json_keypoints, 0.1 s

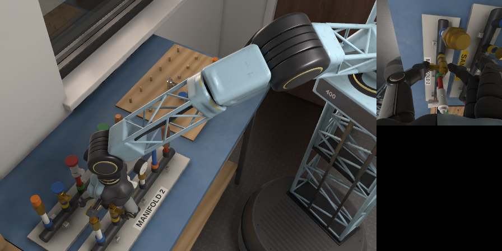R 848 -197 146, 2 -5 -100, 44 -89 5, 38, tips 0 -33 175, 30 94 177, 0 29 177, -30 103 173. Base. Camera 1025 362 1154, -40 -52 -75, -81 59 2
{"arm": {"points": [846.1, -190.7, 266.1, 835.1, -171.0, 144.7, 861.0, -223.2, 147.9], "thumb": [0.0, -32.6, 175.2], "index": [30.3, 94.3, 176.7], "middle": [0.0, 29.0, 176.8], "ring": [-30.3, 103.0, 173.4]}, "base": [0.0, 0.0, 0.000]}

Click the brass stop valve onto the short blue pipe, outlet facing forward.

{"arm": {"points": [846.5, -191.4, 268.0, 838.3, -178.1, 147.0, 857.5, -216.9, 149.2], "thumb": [0.0, -2.9, 163.7], "index": [30.3, 94.2, 176.7], "middle": [0.0, -15.4, 156.1], "ring": [-30.3, 107.3, 170.4]}}
